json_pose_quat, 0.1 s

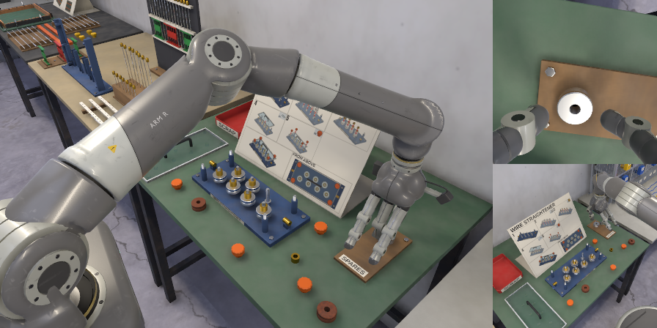R 741 -9 57, 0 0 -100, -96 -27 0, 49, tips 0 -37 176, 30 123 158, 0 35 178, -30 122 159. Base. Camera 161 -420 725, 37 71 -60, 87 -48 -4
{"arm": {"position": [0.741, -0.009, 0.057], "rotation": [0.001, -0.798, 0.603, 0.002], "gripper": 0.049, "thumb": [0.000, -0.037, 0.176], "index": [0.030, 0.123, 0.158], "middle": [0.000, 0.035, 0.178], "ring": [-0.030, 0.122, 0.159]}, "base": [0.000, 0.000, 0.000]}

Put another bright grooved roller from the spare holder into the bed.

{"arm": {"position": [0.741, -0.009, 0.055], "rotation": [0.002, -0.798, 0.602, -0.001], "gripper": 0.050, "index": [0.030, 0.125, 0.157], "middle": [0.000, 0.036, 0.178], "ring": [-0.030, 0.126, 0.156]}}
